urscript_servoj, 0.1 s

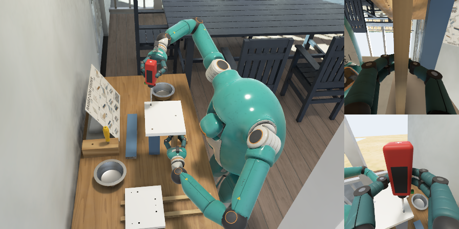R joints 112 110 -80 130 -15 23 -140, 401 -148 537, 46 87 -17, 88 -47 1, 35, tips 0 -28 145, 12 24 146, -12 24 146. L joints 53 56 -64 117 -19 32 -13, 312 -37 232, -19 -98 -2, 98 -19 3, 11, tips 0 14 145, 12 -14 146, -12 -13 146. Torso joints 475. Base. Camera 619 884 1283, -22 -70 -68, -96 27 4
servoj([1.9527, 1.9215, -1.3949, 2.2715, -0.2573, 0.3972, -2.4384]) # right
rq_move(184) # right
set_thumb([0.000, -0.028, 0.145]) # right
set_index([0.012, 0.024, 0.146]) # right
set_middle([-0.012, 0.024, 0.146]) # right
servoj([0.9246, 0.9838, -1.1170, 2.0421, -0.3391, 0.5516, -0.2310]) # left
rq_move(233) # left
set_thumb([0.000, 0.014, 0.145]) # left
set_index([0.012, -0.014, 0.146]) # left
set_middle([-0.012, -0.013, 0.146]) # left
set_torso([0.475])
set_base([0.000, 0.000, 0.0000])

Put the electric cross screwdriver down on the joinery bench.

servoj([1.9567, 1.9227, -1.3867, 2.2436, -0.2672, 0.4461, -2.4150]) # right
rq_move(215) # right
set_thumb([0.000, 0.012, 0.125]) # right
set_index([0.012, -0.007, 0.133]) # right
set_middle([-0.012, -0.005, 0.134]) # right
servoj([0.9242, 0.9836, -1.1177, 2.0428, -0.3394, 0.5503, -0.2317]) # left
rq_move(254) # left
set_thumb([0.000, -0.021, 0.123]) # left
set_index([0.012, 0.016, 0.129]) # left
set_middle([-0.012, 0.014, 0.132]) # left
set_base([0.000, 0.000, -0.0001])
